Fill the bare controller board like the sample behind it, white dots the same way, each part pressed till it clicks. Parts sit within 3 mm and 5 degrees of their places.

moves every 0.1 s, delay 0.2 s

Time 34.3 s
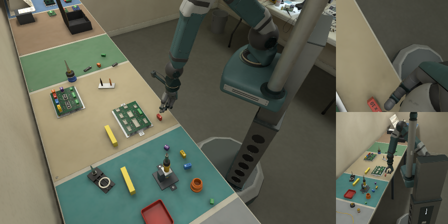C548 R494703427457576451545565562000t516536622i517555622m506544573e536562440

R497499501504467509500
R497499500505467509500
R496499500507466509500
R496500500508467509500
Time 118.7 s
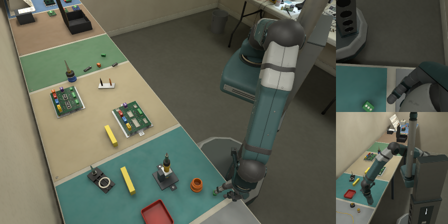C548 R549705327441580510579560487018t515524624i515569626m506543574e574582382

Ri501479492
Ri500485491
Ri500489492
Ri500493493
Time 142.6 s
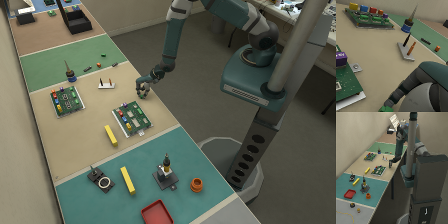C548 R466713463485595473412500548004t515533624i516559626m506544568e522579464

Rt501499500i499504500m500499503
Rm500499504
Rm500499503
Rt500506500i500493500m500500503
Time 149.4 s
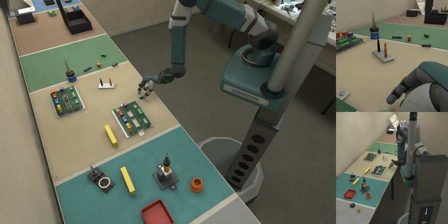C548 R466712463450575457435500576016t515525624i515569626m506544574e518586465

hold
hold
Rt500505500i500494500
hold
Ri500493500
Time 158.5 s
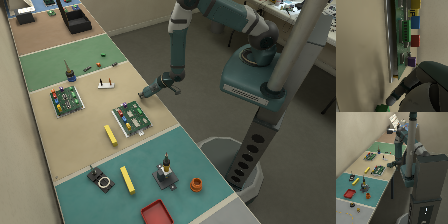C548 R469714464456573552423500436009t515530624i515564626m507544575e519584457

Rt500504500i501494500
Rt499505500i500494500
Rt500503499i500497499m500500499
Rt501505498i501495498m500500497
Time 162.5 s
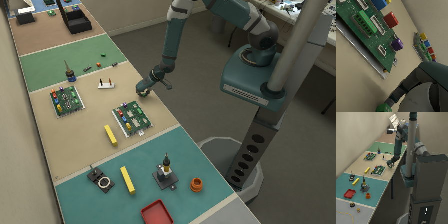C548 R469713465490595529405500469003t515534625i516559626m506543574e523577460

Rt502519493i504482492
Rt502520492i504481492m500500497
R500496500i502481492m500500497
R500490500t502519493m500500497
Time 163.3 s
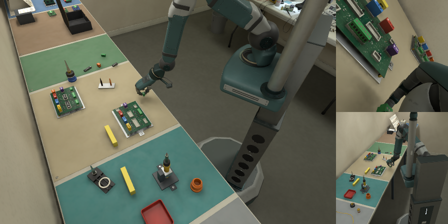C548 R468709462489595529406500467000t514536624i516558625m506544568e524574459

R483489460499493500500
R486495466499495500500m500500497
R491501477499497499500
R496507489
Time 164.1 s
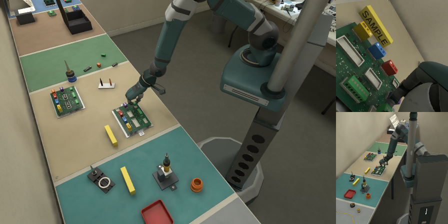C548 R459706442488596526410500456001t515535624i516557625m507544563e525573448

hold
R500500500
R500501500500499500500
R500502500
R500504500
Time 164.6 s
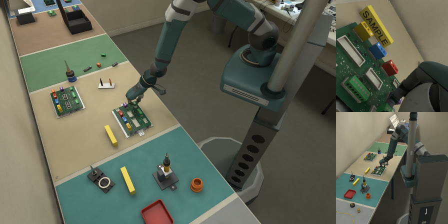C548 R459706442487596526410500456001t515535624i516557625m507545563e525574448

R500505500500500500500
R500505500
R500504500
R501504500
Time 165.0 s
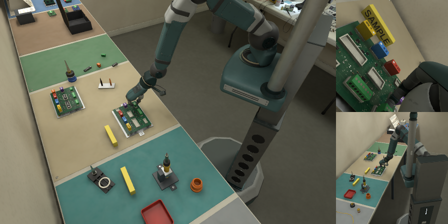C548 R459707442487596526411500455001t515535624i516557625m507545563e524575448

hold
hold
hold
R500501500
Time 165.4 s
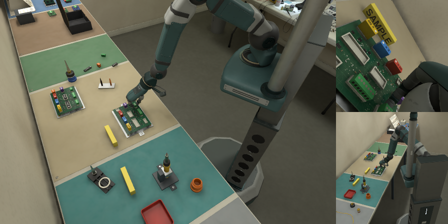C548 R459709442487596526411500455001t515535624i516557625m507545563e523576448

hold
R500504500t505530486i506472485m500500501
R500509500t506539478i508463477
R500514500t506540478
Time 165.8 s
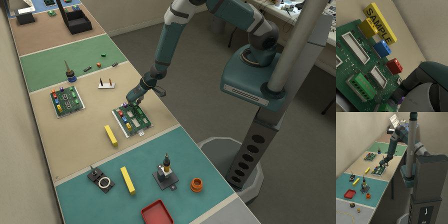C548 R459709442487596526411500455001t515535624i516557625m507545563e523576448

R500518500i508463476
R500519500t507539478m500500499
hold
R500512500
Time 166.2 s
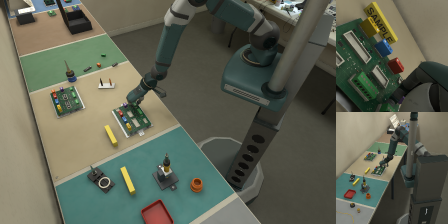C548 R459710442486596526410499455000t514536623i516556624m507545563e522577448

R500501500
R500497500
R500497500
hold
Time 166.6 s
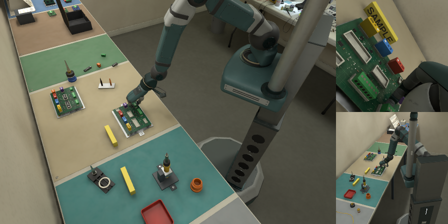C548 R459710442486596526410499456000t514535624i516556624m507545563e523577448

hold
R501500500
hold
hold
hold
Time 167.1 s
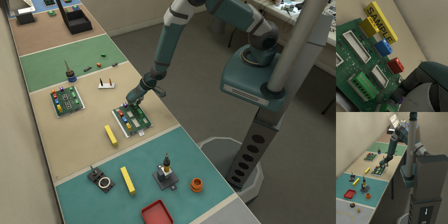C548 R459710442487596526410500455000t514535624i517556624m507545563e523577448

hold
R500500500
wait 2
Rt504530487i505473486
Rt501509497i501492497
Rt500499500i500501500
Rt500497500i500503500
Rt500494500i500505500m500500501
Rt500491500i499510501m500500502
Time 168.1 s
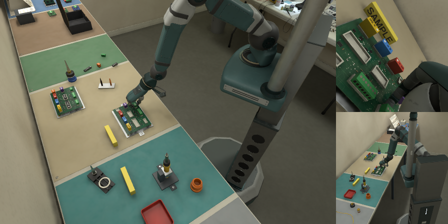C548 R459710442487596526410500455003t514533624i516558625m507545563e523577448

Rt501493500i499509501m500499507
Rt501497500i499505500m500499505
R500497500m499500506
R500487500m500500502
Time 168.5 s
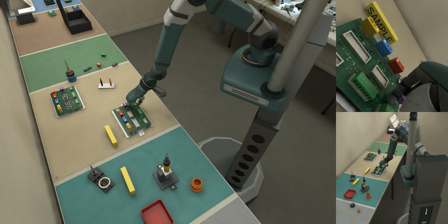C548 R459710442487596526410500455016t515525624i516567625m507544567e523577448

R501474500m500500502
R501458500t500501500m500500502
R501445501500501500500
R504438505499503500500m500500502
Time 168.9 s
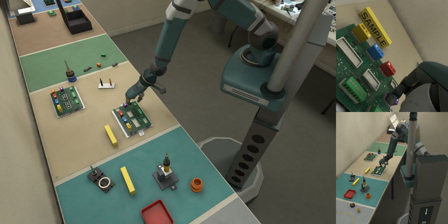C548 R459702442487596526411500455016t515525624i515568625m507544570e526572448

R509439511497506499500m500500502
R517450522493514499500m500500502
R525465532489521500500
R530482539487525500500
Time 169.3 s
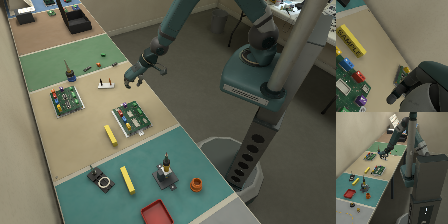C548 R462676445488597523408498461015t515526624i515568625m506543573e542555450

R531499542486527500500
R529521539487525500500
R525538533490521501500
R516551523493514501500
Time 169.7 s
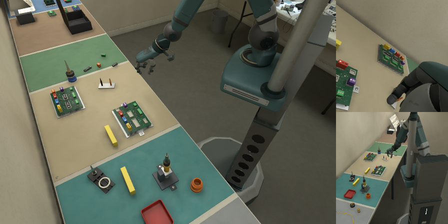C548 R475671460493600507400493498015t515526624i515568625m506543574e554546457

R509553514496508500500
R504544507
R502529503500501500500
R501514502
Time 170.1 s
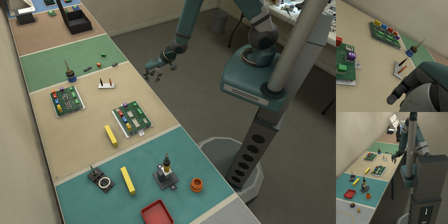C548 R481692467494600498402494518015t515526624i515568625m506543574e541556462

hold
hold
hold
B500500499
B500500493
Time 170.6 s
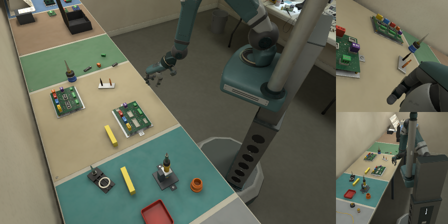C548 R481698468493600499402494518015t515526624i515568625m506543574e535562464

B500500483
B500500470
R501500501 B500500459
B500500449
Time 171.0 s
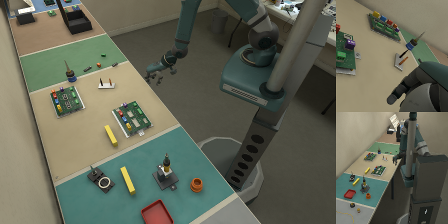C548 R482697472493600499402494521015t515526624i515568625m506543574e536561465

B500500441
R500500501 B500500434
B500500428
B500500423
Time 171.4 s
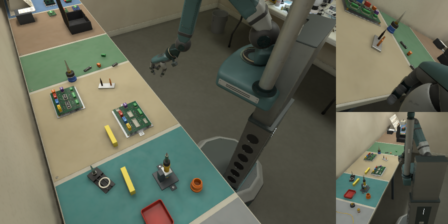C548 R488697492493600500407494536015t515526624i515568625m506543574e539561476

B500500421
B500500421
B500500422
B499500425
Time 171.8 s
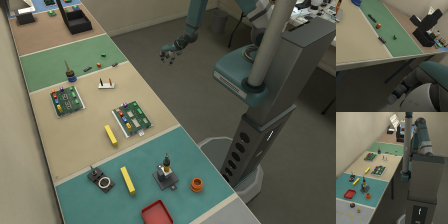C548 R501698518493600502418494557015t515526624i515568625m506543574e547561491

B499500429
B500500436
B500500444
B500500454
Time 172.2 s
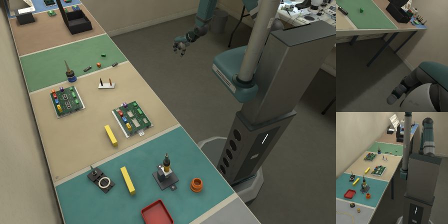C548 R519697540494600503432494573015t515526624i515568625m506543574e559561503

B500500464
R500500499 B500500475
B500500487
R499500499 B502500498
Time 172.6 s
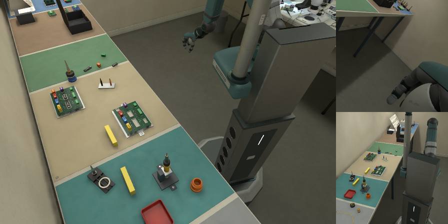C548 R532698551494600504442494581015t515526624i515568625m506543574e567561510

B508500509
B517500520
B527501530
B536501540
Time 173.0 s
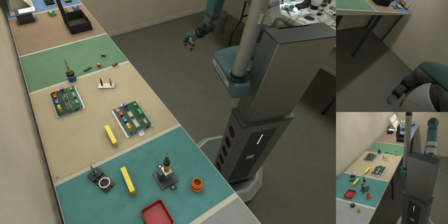C548 R532697552494600504442493581015t515526624i515568625m506543574e568562512

R499500501 B544502547
R499500500 B551502554
B557503560
B562504565
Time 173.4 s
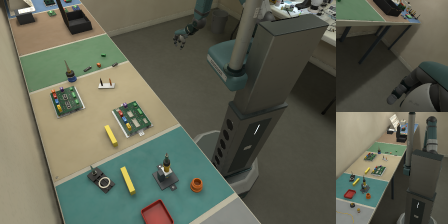C548 R515697558494600503433493574015t515526624i515568625m506543574e557561521

B566504570
B568505571
R499500500 B570505573
B570505572
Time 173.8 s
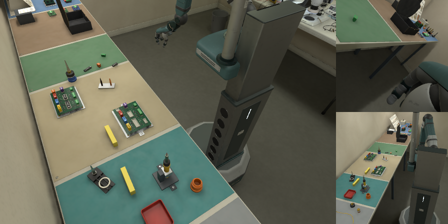C548 R486697563493600502420494559015t515526624i515568625m506543574e536561535

B569505570
B567505569
B563504564
B558504558
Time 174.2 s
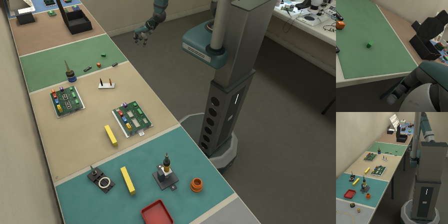C548 R454697562493600500409494540015t515526624i515568625m506543574e509561545

B552503553
B545503546
R501500500 B537502537
B529502528
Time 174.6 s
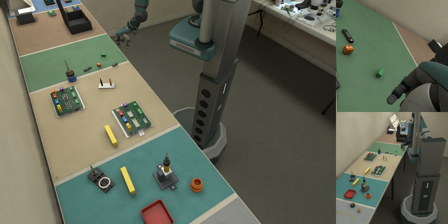C548 R429698557493600499403494523015t515526624i515568625m506543574e485561549

B520501519
R501499500 B511501510
hold
R501499500
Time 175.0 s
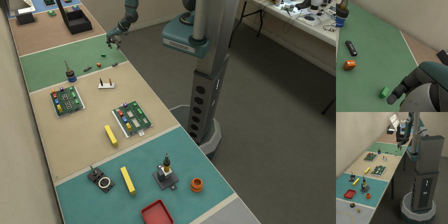C548 R417698553494600498401494516015t515526624i515568625m506543574e472562550

hold
hold
hold
hold
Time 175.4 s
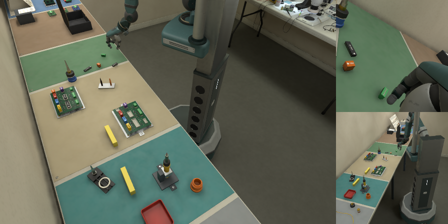C548 R417697553493600499401494516015t515526624i515568625m506543574e471561550

hold
hold
hold
R501502498498502501500 B500500500
R501504495495505502500
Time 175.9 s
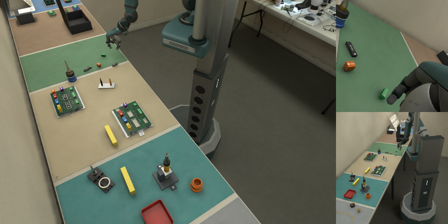C548 R417697553493600498401494516015t515526624i515568625m506543574e471561550

R501508490490510504500
R502512486486514505500
R503515482482516507500
R504517479479518507500
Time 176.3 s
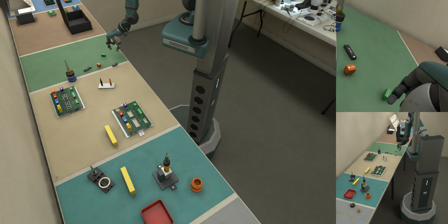C548 R417699550490599491403492524015t515526624i515568625m506543574e469563550

R505518478478518507500
R504517480479516507500
R503517484483513505500
R502517488487509504500
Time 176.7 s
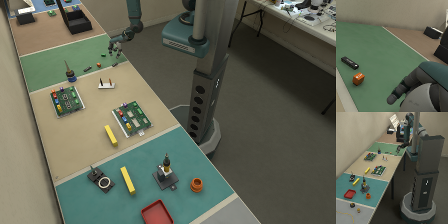C548 R418706541475591468413494550015t515526624i515568625m506543574e462573547

R501516493493505502500
R501513498
R500507500
R500502500500500500500
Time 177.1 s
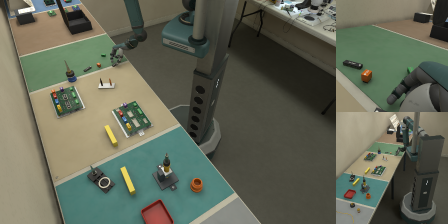C548 R419713535465582455421500562015t515526624i515568625m506543574e455584544

R500500500
hold
Rt500504500i500497500
hold
hold
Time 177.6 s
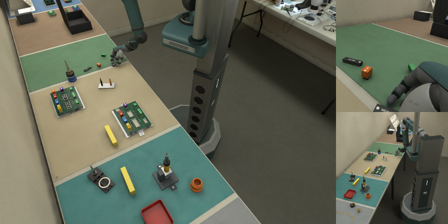C548 R419715535464582455422500562015t515526624i515568625m506543574e454586544

Rt500503500i500497500
Rt500503500
Ri500497500
Rt500503500i500497500
Rt500503500i500497500
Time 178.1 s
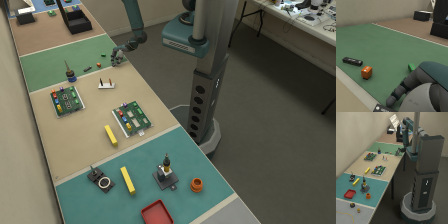C548 R419715535464582455422500562008t515531624i515564625m506543574e454586544

Rt500503500i500497500
Rt499501500i500496500
Rt500502499i500498499
Rt501506498i501495498m500500498
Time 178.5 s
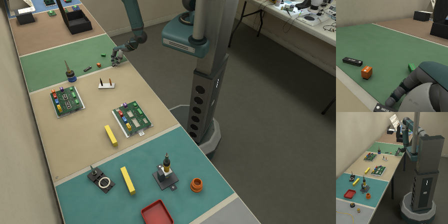C548 R419715535464582455422500562004t515534624i515561625m506544574e454586544

R500499500t501509497i501493497m500500497
R501493500t501508498m500500497
R503487498m500500497
R511490492500498500500m500500497
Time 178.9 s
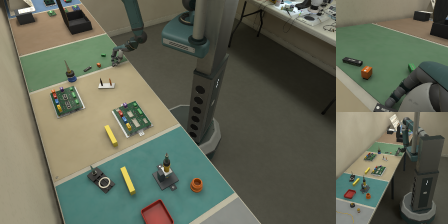C548 R419714535464582455422500562002t515534624i516560625m506544572e454585544

R519496486500496500500m500500497
R518504486500496500500
R512508490500497500500m500500497
R506510495
